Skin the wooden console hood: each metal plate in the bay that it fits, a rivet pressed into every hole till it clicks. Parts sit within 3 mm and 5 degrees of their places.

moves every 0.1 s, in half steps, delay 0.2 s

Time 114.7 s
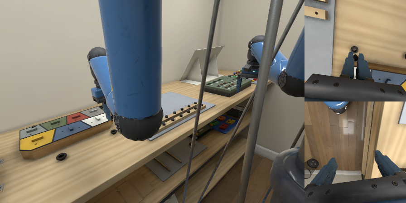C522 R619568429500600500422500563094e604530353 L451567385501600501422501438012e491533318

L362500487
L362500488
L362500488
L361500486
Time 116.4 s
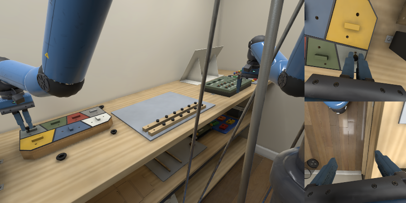C522 R619568429500600500422500563094e604530353 L374569378500600500422500438012e444514340

L500518500
L500520500
L500524500
L500526500
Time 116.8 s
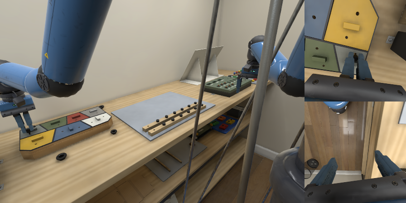C522 R619568429500600500422500563094e604530353 L374572378500600500422500438012e444514340

L500524500
L500524500
L500526500
L500524500
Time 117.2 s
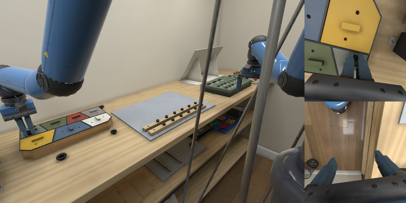C522 R619568428499600500422500563094e604530353 L374576378500600500422500438012e444514340

L500512500
L500500500
L500498500
hold
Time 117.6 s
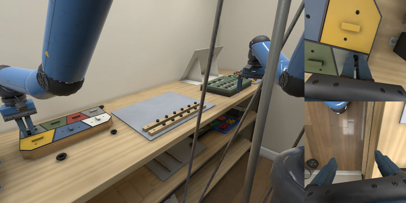C522 R619568428499600500422500563094e604530353 L374576378499600500422500438012e444514340

hold
L500498500500500500510
L499498502500500500509
hold
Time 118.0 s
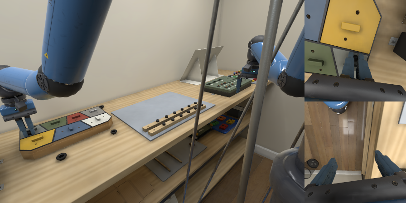C522 R619568429500600500422500563094e604530353 L374576378500600500422500438012e444514340

hold
hold
L501498498
hold
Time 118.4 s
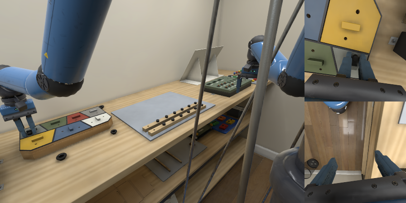C522 R619568429500600500422500563094e604530353 L374576378500600500422500438021e444514340

hold
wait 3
L500494500
L502486501500500500509
L510478502
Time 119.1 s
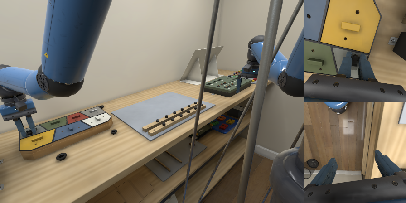C522 R619568429500600500422500563094e604530353 L374576378500600500422500438021e444514340

L525476502
L554484504
L583494506
L610498508
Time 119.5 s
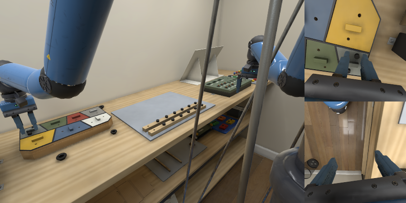C522 R619568429500600500422500563094e604530353 L376572378500600500422500438030e446516340

L628500510
L636500511
L638500512
L638502512
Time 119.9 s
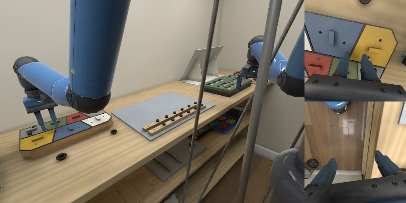C522 R619568429500600500422500563094e604530353 L402571380499600500422500438030e469528333

L638502512
L636502511
L638502512
L638502512
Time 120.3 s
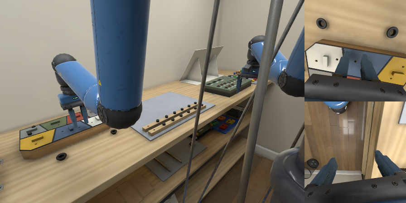C522 R619568429500600500422500563094e604530353 L428571382499600500422499438030e482532326

L638500512
L638500513
L638502513
L638502513
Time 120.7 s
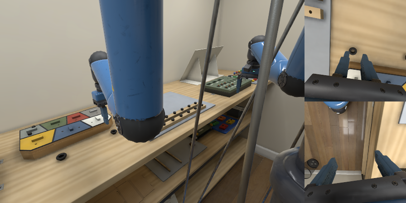C522 R619568429500600500422500563094e604530353 L458571384499600500422499438030e492533315

L636502513
L628508512
L614516509
L585518507
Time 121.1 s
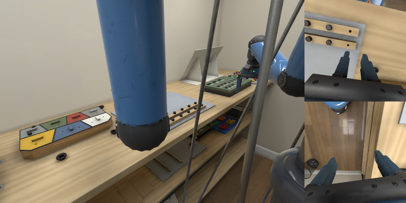C522 R619568429500600500422500563094e604530353 L488571387499600500422499438030e493533310

L554518504
L526512503
L510506502
hold
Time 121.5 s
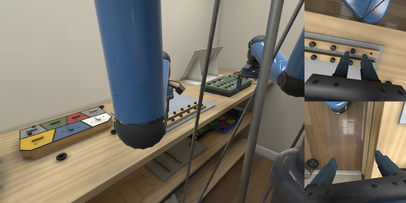C522 R619568429500600500422500563094e604530353 L507575388499600500422499438030e492533312

hold
hold
L500508500
L500518500
